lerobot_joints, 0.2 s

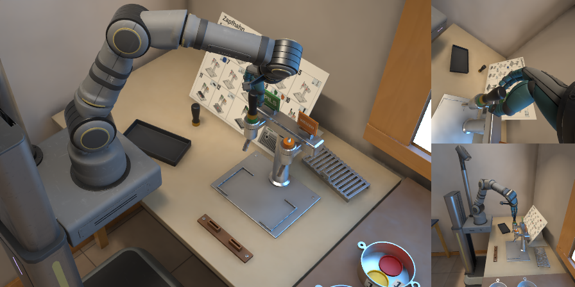R joints 24 20 -27 85 42 93 -118, 397 -200 346, 0 0 -100, 44 90 0, 46, tips 12 10 104, 20 68 105, 6 69 105. Torso joints 577. Base. Camera -340 -810 1198, 48 48 -73, 72 -70 1
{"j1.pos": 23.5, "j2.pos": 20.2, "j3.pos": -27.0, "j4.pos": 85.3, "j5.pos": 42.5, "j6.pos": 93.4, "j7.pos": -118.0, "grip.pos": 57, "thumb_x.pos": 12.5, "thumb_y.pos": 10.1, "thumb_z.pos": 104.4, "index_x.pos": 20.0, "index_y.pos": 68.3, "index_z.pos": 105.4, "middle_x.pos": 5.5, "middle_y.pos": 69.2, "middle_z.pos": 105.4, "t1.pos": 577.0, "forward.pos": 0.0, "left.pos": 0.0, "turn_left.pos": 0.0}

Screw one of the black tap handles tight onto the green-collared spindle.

{"j1.pos": 22.8, "j2.pos": 20.1, "j3.pos": -26.5, "j4.pos": 85.7, "j5.pos": 42.3, "j6.pos": 93.0, "j7.pos": -117.9, "grip.pos": 49, "thumb_x.pos": 13.2, "thumb_y.pos": 13.9, "thumb_z.pos": 104.9, "index_x.pos": 20.0, "index_y.pos": 65.3, "index_z.pos": 105.4, "middle_x.pos": 5.6, "middle_y.pos": 66.1, "middle_z.pos": 105.3, "t1.pos": 577.0, "forward.pos": 0.2, "left.pos": 0.0, "turn_left.pos": 0.0}
